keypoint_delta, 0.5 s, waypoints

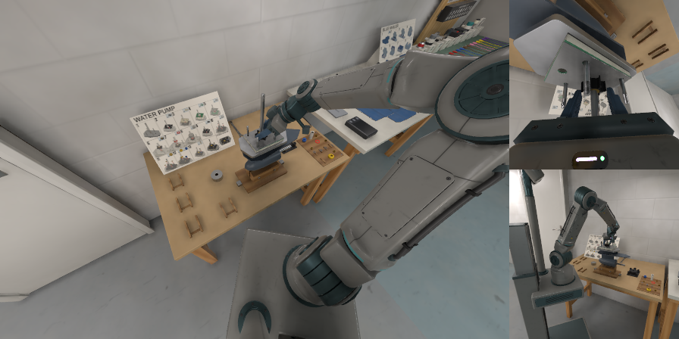R 26 450 495, -62 77 18, -29 0 -96, 47. Base. Head 9 55. Camera 741, 0 82 58, 100 0 0

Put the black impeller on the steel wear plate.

R501499500502501507498501494 B500500500
